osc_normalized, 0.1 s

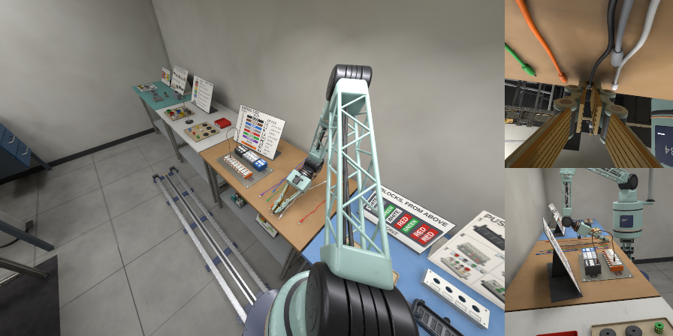R 505 -131 27, -32 81 -50, -93 -37 0, 8. Base. Head -20 44. Camera 57 182 861, 67 -25 -70, -34 -94 0

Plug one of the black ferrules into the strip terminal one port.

[0.015, 0.027, 0.067, -0.020, 0.002, 0.027, 0.99, 0.000, 0.000, 0.000, 0.000, 0.000]
